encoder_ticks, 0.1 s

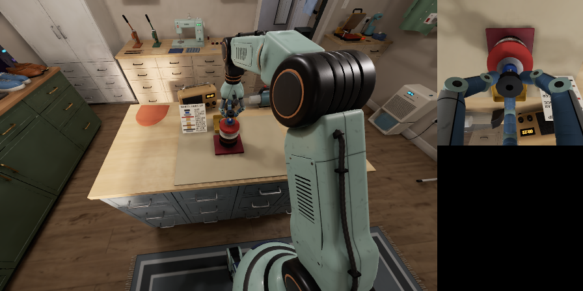R joints -9 30 69 -1 75 -50, 572 90 243, 0 0 -100, 51 86 0, 33, tips 0 -25 146, 21 12 146, -21 12 146. Torso joints 300. Base. Head -6 51. Camera 46 202 667, 62 -7 -78, -11 -99 0
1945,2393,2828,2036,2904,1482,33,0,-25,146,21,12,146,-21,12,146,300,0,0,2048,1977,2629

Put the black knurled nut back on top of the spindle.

1944,2395,2830,2036,2901,1483,18,0,-11,140,3,2,137,-3,2,137,300,0,0,2048,1977,2629
